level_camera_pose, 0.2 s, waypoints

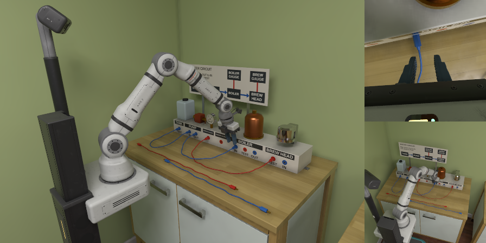R 239 556 1273, 22 96 16, 60 0 -80, 32. Base. Camera 652, -2 32 95, 100 5 0
R560639568522596516560500420032 B500500500

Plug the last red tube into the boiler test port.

R557637560523597512546500411032
